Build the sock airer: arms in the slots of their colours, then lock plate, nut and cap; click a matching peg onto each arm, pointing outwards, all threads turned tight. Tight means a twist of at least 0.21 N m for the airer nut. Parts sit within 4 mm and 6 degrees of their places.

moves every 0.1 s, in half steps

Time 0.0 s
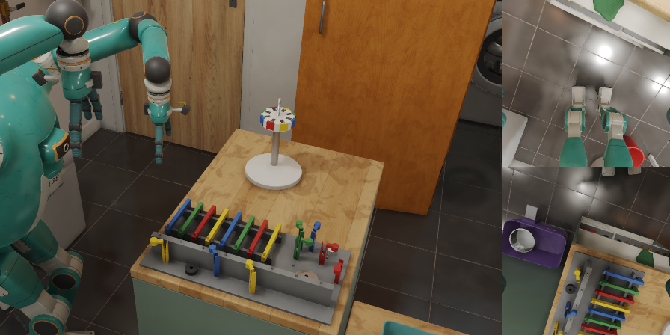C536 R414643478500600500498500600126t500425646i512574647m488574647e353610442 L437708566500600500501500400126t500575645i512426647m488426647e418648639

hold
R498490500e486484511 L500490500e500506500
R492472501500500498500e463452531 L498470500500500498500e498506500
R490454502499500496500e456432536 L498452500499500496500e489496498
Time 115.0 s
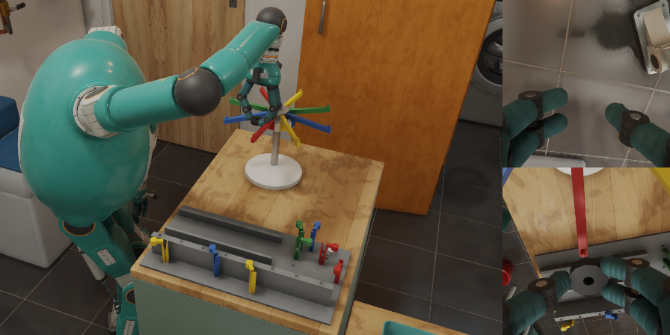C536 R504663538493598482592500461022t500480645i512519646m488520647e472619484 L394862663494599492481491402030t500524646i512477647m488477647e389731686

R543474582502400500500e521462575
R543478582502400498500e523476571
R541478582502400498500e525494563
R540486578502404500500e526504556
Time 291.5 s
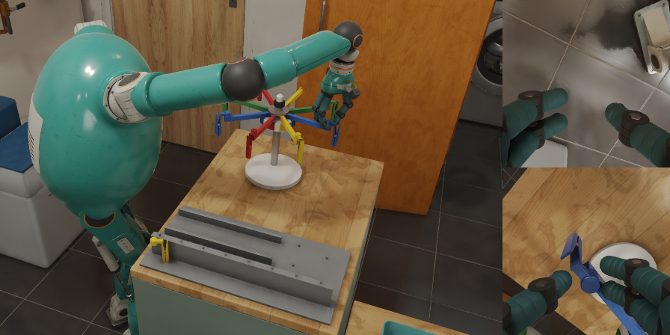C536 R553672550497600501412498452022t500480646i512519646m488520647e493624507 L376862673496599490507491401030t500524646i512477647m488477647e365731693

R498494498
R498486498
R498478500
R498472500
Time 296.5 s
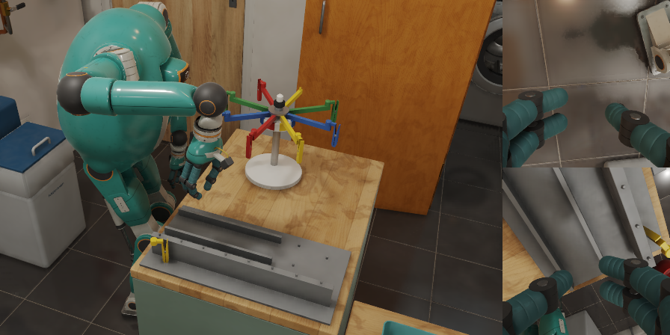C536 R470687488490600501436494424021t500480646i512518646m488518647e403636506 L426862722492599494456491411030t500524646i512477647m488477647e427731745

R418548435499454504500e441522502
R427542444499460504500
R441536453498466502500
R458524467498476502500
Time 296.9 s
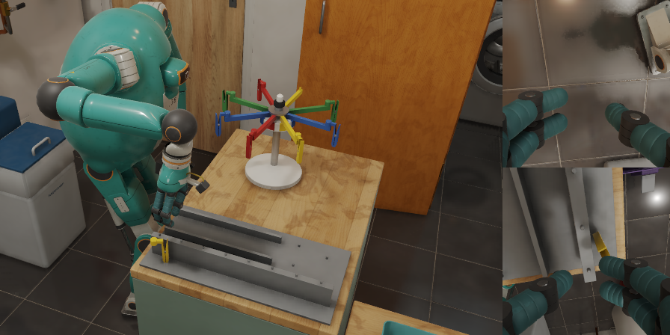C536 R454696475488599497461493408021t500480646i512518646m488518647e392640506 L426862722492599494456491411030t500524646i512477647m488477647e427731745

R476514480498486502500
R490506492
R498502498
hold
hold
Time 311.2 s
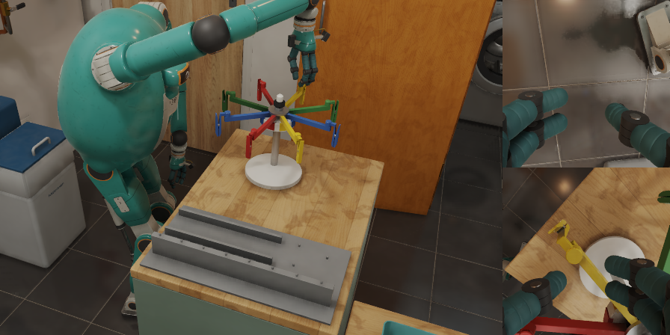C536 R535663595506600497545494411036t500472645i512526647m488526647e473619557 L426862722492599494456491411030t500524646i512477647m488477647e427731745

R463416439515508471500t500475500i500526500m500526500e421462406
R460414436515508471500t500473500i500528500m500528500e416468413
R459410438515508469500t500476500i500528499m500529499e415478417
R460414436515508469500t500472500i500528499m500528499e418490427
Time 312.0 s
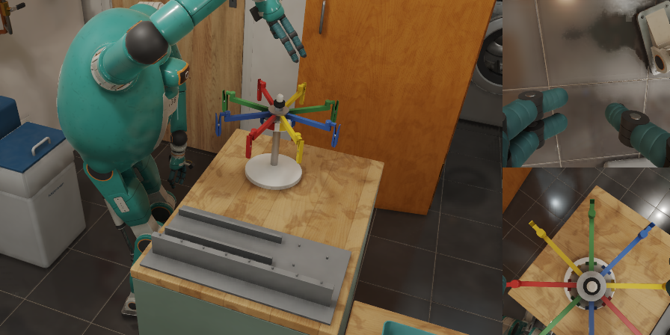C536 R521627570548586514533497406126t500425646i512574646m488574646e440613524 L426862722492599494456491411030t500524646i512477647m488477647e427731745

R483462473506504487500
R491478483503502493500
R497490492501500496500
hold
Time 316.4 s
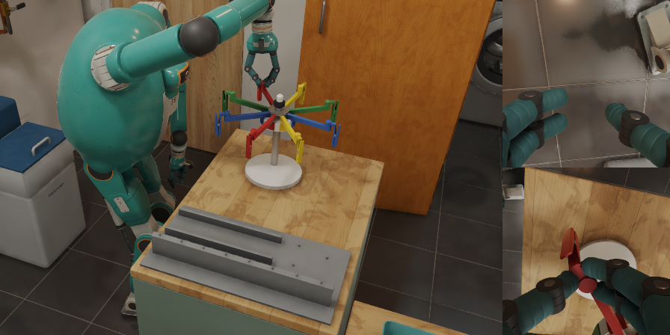C536 R510672604508599487599490490004t500487645i512504645m488512646e467617547 L426862722492599494456491411030t500524646i512477647m488477647e427731745

Rt500517492i500490495m500485494
Rt500519490i500487493m500482492
Rt500520489i500486493m500481491
hold
R500498502t500520490
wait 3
R498504502
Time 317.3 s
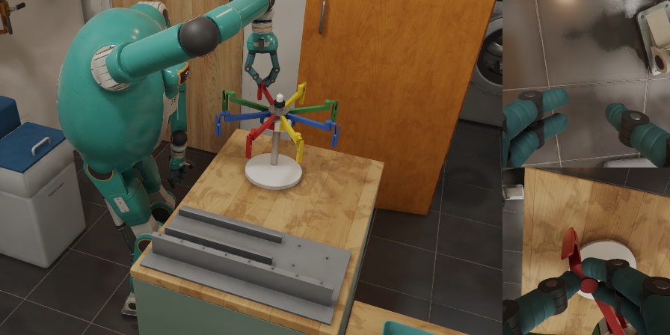C536 R510672604508599487599490490003t500488644i512504645m488512646e467617547 L426862722492599494456491411030t500524646i512477647m488477647e427731745

R498510500t500521489i500485493m500479490
Rt500524487i500483491m500477489
R498504498t500521489i500485493m500479490
R496504499t500523487i500483491m500476488
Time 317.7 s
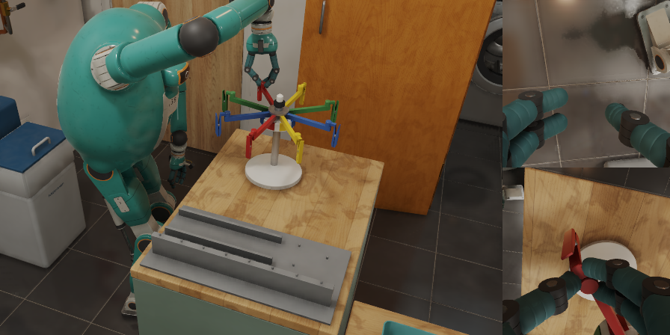C536 R510673604509599487599490490002t500489644i512504645m488512646e467617547 L426862722492599494456491411030t500524646i512477647m488477647e427731745

R496504499t500526485i500481490m500474487
Rt500527484i500480489m500473486
hold
R498498500
R500494500
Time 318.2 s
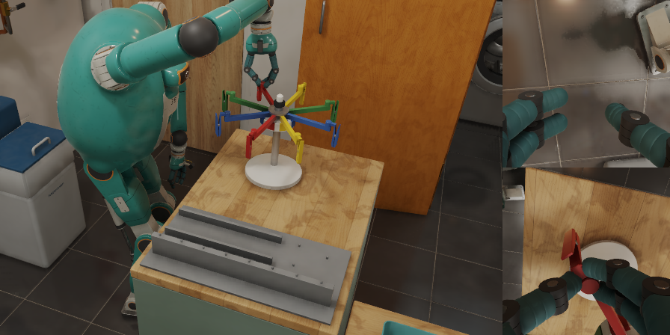C536 R509673604508599487599490490002t500489644i512504645m488512646e467617546 L426862722492599494456491411030t500524646i512477647m488477647e427731745

R500494500
Rt500522488i500484492m500476488
Rt500518491i500487494m500479490
hold
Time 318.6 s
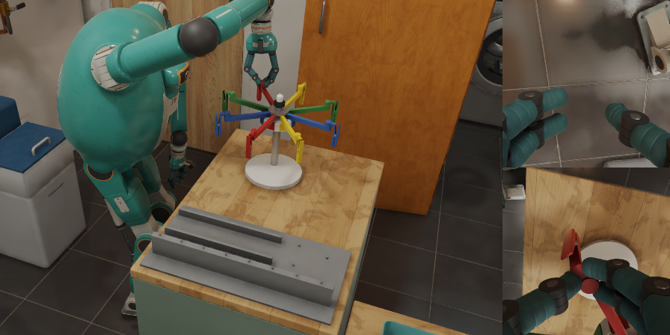C536 R509673604508599487599490490002t500489644i512504645m488512647e467617547 L426862722492599494456491411030t500524646i512477647m488477647e427731745

hold
hold
hold
R500496500
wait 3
R498498500500508500500
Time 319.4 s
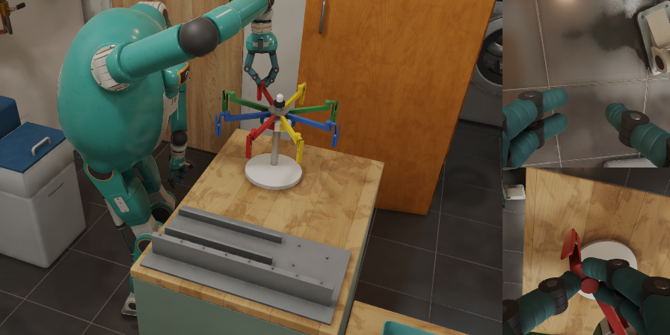C536 R509672604508599487599490490002t500489644i512504645m488512647e467617547 L426862722492599494456491411030t500524646i512477647m488477647e427731745

R500498500502516502500
R500498500505518503500
R500500498505518503500
hold
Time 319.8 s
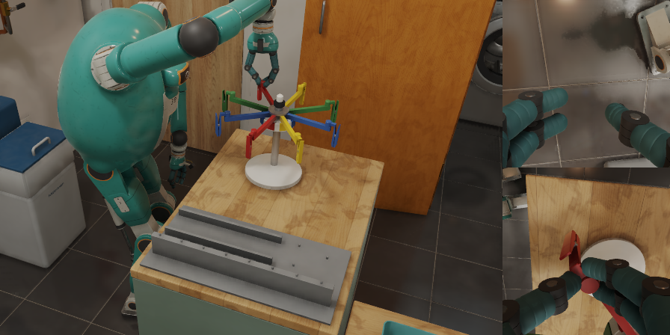C536 R509672604505599489597493478002t500489644i512504645m488512647e467617546 L426862722492599494456491411030t500524646i512477647m488477647e427731745

R500500500500504502500
hold
hold
hold
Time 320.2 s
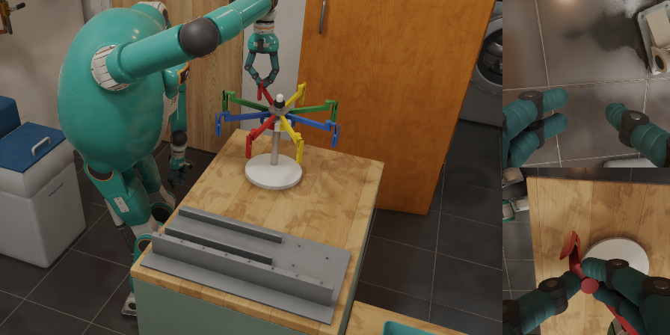C536 R509672604504599489597493476002t500489644i512504645m488512647e467617547 L426862722492599494456491411030t500524646i512477647m488477647e427731745

Rm500478489
R500502500
hold
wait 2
R500500498506502499500i500488495
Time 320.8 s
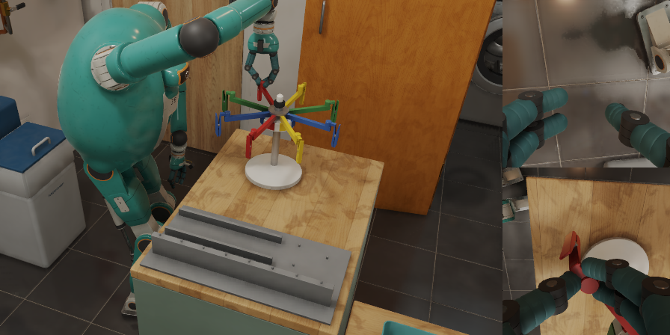C536 R509672604504599489597493476002t500489644i512504645m488512647e467617547 L426862722492599494456491411030t500524646i512477647m488477647e427731745

R499500496512506500500t500514493i500491496m500483492
R499500496510504500500t500505498i500497499m500494498
Rt500499500i500501500m500501500
Rt500498500i500502500m500502500
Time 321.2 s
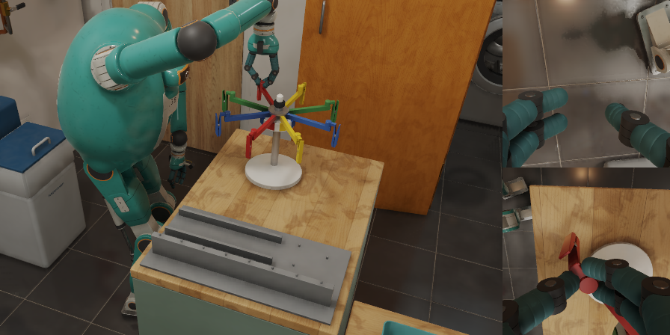C536 R509672604504600495596495474004t500487644i512505645m488512647e466618544 L426862722492599494456491411030t500524646i512477647m488477647e427731745

Rt500498500i500504500m500503500
Rt500497500i500505500m500504500
Rt500493500i500513500m500506499
Rt500493501i500515501m500504500
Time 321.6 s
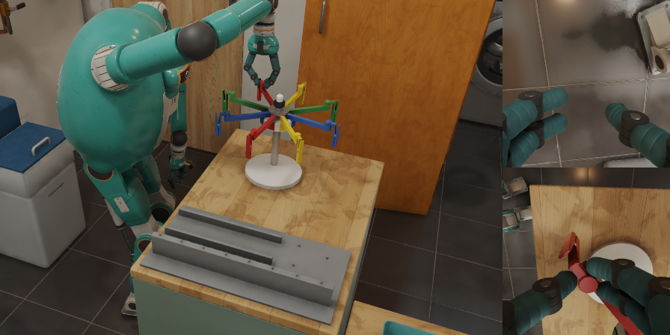C536 R509673604504600495596495474013t500483645i512510645m488517647e466619544 L426862722492599494456491411030t500524646i512477647m488477647e427731745

Rt500497501i500510501
Ri500504501
hold
R502494500i500499500
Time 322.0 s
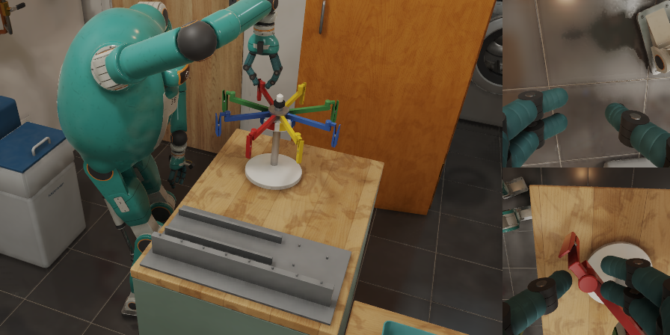C536 R509673604504600495596495474022t500480645i512520646m488519647e466619544 L426862722492599494456491411030t500524646i512477647m488477647e427731745

R504486497i500499500e494488503
R505478491504504499500
R506470479510508498500t500496500i500504500m500504500
R509450460519512495500t500487500i500513500m500513500
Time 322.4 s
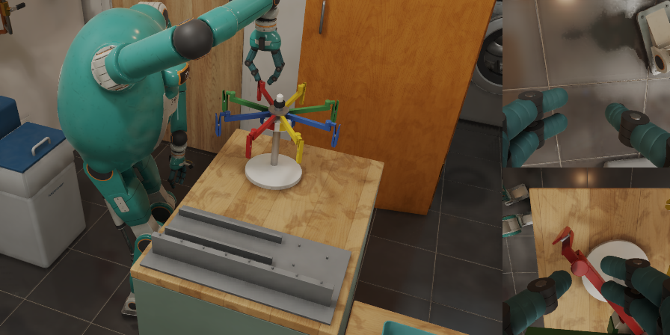C536 R511667601504600500595496470025t500478646i512521646m488521647e464617542 L426862722492599494456491411030t500524646i512477647m488477647e427731745

R512430441525518492500t500479500i500521500m500521500
R512418431529522489500t500474500i500526500m500526500
R514412429530522487500t500473500i500528500m500528500
R516412428530522485500t500472500i500528500m500528500
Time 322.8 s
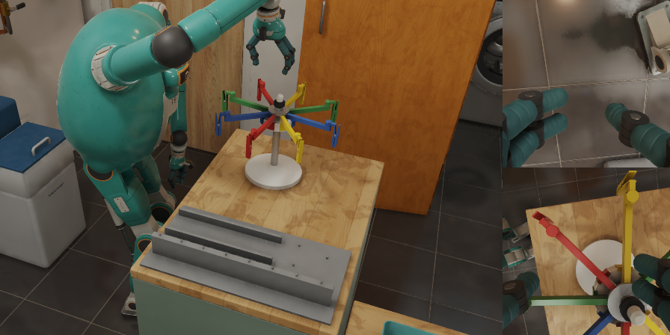C536 R514649587514597520589496455084t500449646i512550647m488550648e453617530 L426862722492599494456491411030t500524646i512477647m488477647e427731745

R516412428529524483500t500472499i500528499m500528499e447496465
R514414429527524483500t500481499
R513416433526522483500i500511499m500511499
R512430443522518484500t500497500
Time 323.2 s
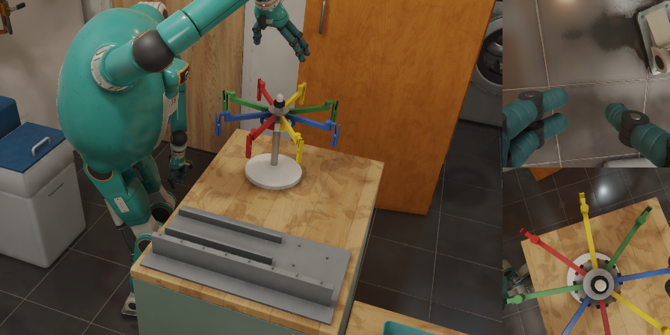C536 R518631572530589535580497440126t500426645i512574646m488574646e443617523 L426862722492599494456491411030t500524646i512477647m488477647e427731745

R510442454518516487500
R507462468512512490500
R503476481507506493500
hold
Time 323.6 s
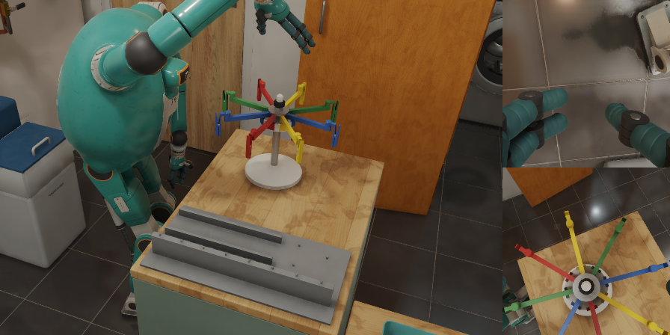C536 R520623566538583540575497434126t500425646i512574646m488574647e440618521 L426862722492599494456491411030t500524646i512477647m488477647e427731745

R502496498
hold
hold
hold
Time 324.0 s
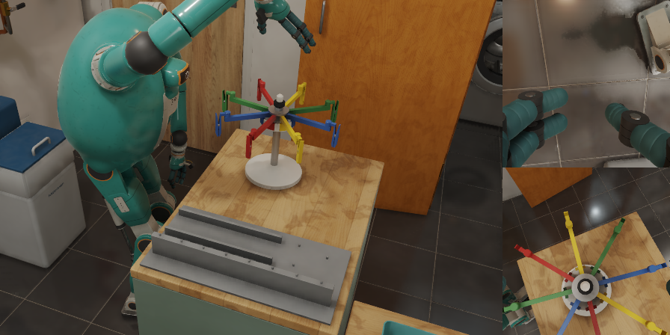C536 R520623566538583540575497434126t500425646i512574646m488574647e440617521 L426862722492599494456491411030t500524646i512477647m488477647e427731745

hold
hold
hold
hold
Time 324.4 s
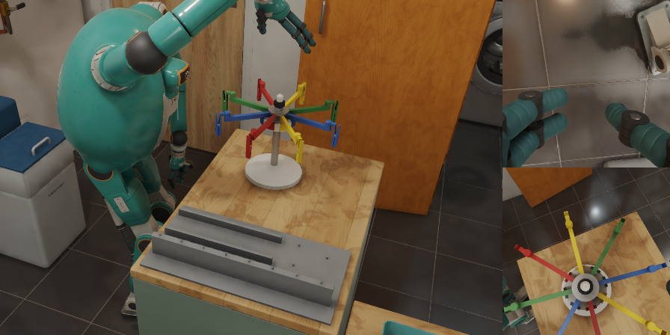C536 R520623566538583540575497434126t500425646i512574646m488574647e440617521 L426862722492599494456491411030t500524646i512477647m488477647e427731745

hold
hold
hold
hold
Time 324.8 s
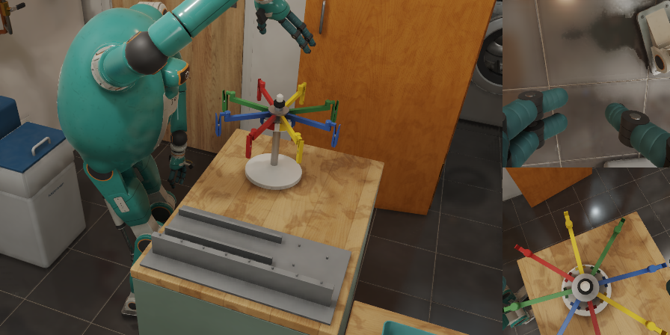C536 R520623566538583540575497434126t500425646i512574646m488574647e440617521 L426862722492599494456491411030t500524646i512477647m488477647e427731745

done
